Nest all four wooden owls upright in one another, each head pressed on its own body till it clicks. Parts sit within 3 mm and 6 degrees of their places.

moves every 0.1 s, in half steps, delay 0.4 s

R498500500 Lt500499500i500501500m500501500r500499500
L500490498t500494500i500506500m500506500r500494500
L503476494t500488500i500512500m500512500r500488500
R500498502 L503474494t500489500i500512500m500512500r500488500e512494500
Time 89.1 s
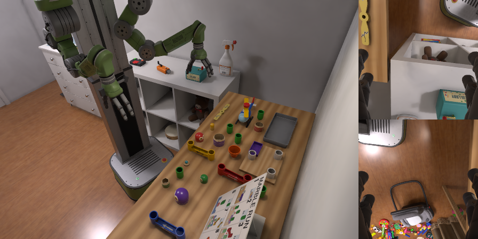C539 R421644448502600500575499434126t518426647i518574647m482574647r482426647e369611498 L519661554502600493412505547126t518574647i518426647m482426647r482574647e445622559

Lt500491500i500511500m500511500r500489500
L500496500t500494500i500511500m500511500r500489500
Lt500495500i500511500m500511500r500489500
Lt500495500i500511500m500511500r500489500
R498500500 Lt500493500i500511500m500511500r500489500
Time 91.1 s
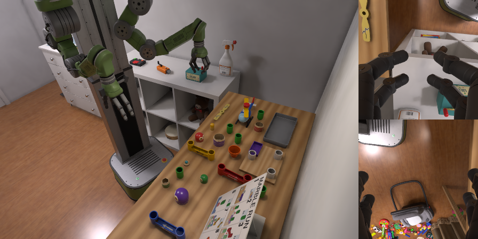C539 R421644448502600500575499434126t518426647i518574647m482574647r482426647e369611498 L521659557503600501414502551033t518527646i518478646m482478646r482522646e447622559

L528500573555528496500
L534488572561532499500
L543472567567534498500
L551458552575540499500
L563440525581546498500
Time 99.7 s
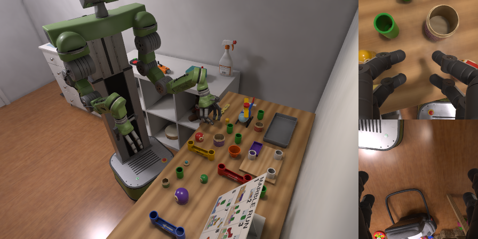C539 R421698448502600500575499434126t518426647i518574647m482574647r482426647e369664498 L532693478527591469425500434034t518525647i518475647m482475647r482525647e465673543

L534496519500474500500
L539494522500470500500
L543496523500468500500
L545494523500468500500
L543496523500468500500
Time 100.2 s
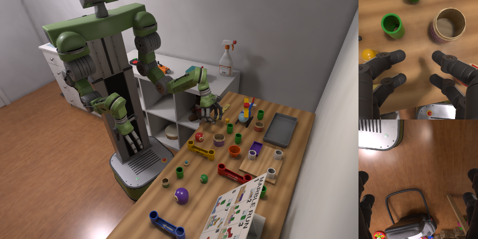C539 R421698448502600500575499434126t518426647i518574647m482574647r482426647e369664498 L536692480530591472432500427034t518525647i518475647m482475647r482525647e467672542

L543494523500468498500
L543494523500468498500
L541494520500470500500
L538494520500472500500
L528496514500480498500
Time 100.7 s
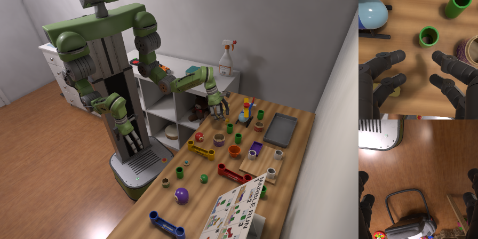C539 R421698448502600500575499434126t518426647i518574647m482574647r482426647e369664498 L548691486536592482455500411034t518525647i518475647m482475647r482525647e472669539

L517496511500486498500
L507498507
hold
hold
L498498500
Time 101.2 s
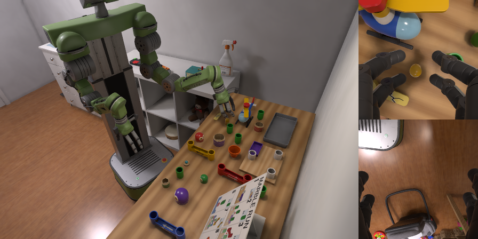C539 R421698448502600500575499434126t518426647i518574647m482574647r482426647e369664498 L558691490539592490476500403034t518525647i518475647m482475647r482525647e477666537

hold
hold
L496514499
L496532499
L496542501
L498542502
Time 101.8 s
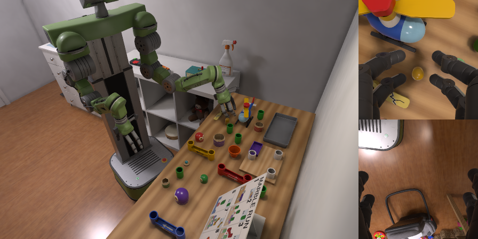C539 R421698448502600500575499434126t518426647i518574647m482574647r482426647e369664498 L558690491540591491479500402034t518525647i518475647m482475647r482525647e477666537

L498540502
L498534500
L498520502
hold
hold
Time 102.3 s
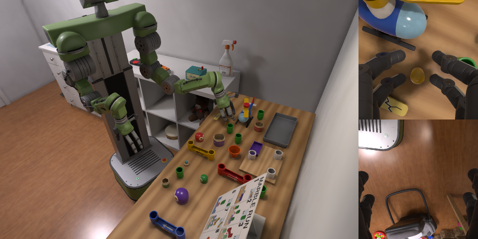C539 R421698448502600500575499434126t518426647i518574647m482574647r482426647e369664498 L558700491539592491478500402034t518525647i518475647m482475647r482525647e475670539

Lt500496500i500503500m500503500r500497500
Lt500494500i500505500m500505500r500495500
Lt500494500
Lt500496500i500505500m500505500r500495500
Lt500496499i500505499m500505499r500495499
Lt500491497i500512496m500512496r500488496
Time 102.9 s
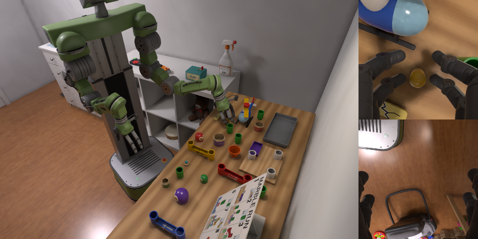C539 R421698448502600500575499434126t518426647i518574647m482574647r482426647e369664498 L558703491540591491478500402031t518523647i518476647m482476647r482524647e474671539

Lt500499500i500501500m500501500r500499500
Lt500502501
Lr500499501
Lm500501500
Lt500501500m500502500
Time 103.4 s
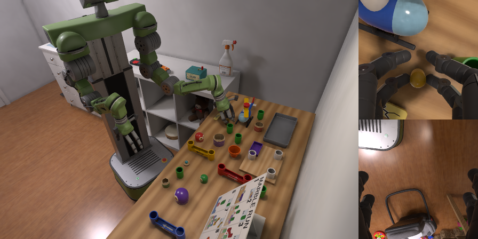C539 R421698448502600500575499434126t518426647i518574647m482574647r482426647e369664498 L558703491540591491478500402010t518513645i518487644m482482646r482518646e474671539

L498496500
L500482500r500498499
L500460500m500503500
L500430502
L498406502m500503499r500498499
L492392499500502500500r500497499e525458481
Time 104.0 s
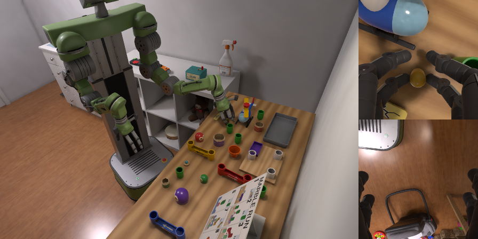C539 R421698448502600500575499434126t518426647i518574647m482574647r482426647e369664498 L558703491539591491478500402019t518517647i518483646m482481647r482519647e475671539

L483392491500506500500
L457422475500516500500m500503499
L431454460500528500500
L414482453500534502500
Re500502500 L408494450500536502500r500496499e457496506
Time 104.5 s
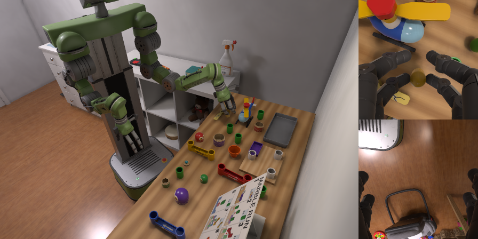C539 R421698449502600500575499434126t518426647i518574647m482574647r482426647e369664498 L557682490540591491477500403019t518518647i518483646m482482647r482519647e479662535

L409502448500538502500
L411504448500538500500
L411504448500538500500
L411502446500538502500m500504498
L415502449500536502500
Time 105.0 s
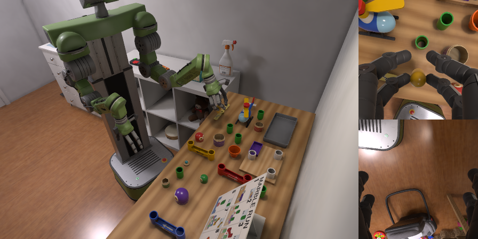C539 R421698448502600500575499434126t518426647i518574647m482574647r482426647e369664498 L538673479536591481453500412019t518518647i518483646m482482647r482518647e470659536

L420502454500532502500r500496498
L438502467500526502500e487508492
L457500477500518502500r500495498
L479500489
hold
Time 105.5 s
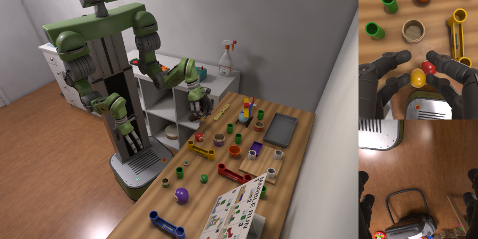C539 R421698448502600500575499434126t518426647i518574647m482574647r482426647e369664498 L516673465528591470427500432019t518518647i518483646m482482646r482518647e462660536

Lm500504499r500495499
hold
hold
L498498502
B501500496
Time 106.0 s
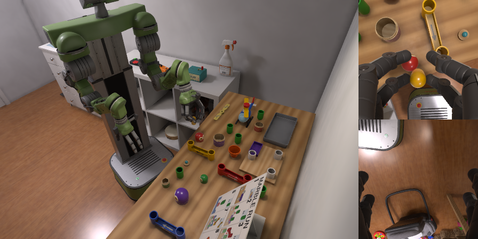C539 R421698448502600500575499434126t518426647i518574647m482574647r482426647e369664498 L508674461524591467420500440019t518518647i518483646m482482646r482518646e461661535

Lm500505499 B505498484
B511496466
B516493449
B520492437
R499502496 Lr500495499 B521491432
B521491432
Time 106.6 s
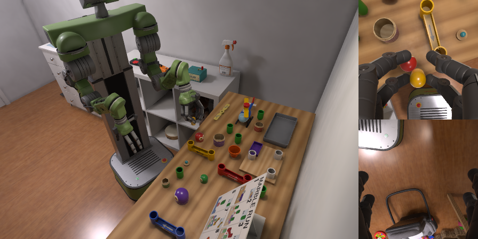C539 R419698447502600500573498432126t518426647i518574647m482574647r482426647e368664497 L506673457523591466419499442019t518518647i518483646m482482647r482518647e461661530

B519492437
Lm500505499 B516494447
B512496463
B506497481
hold
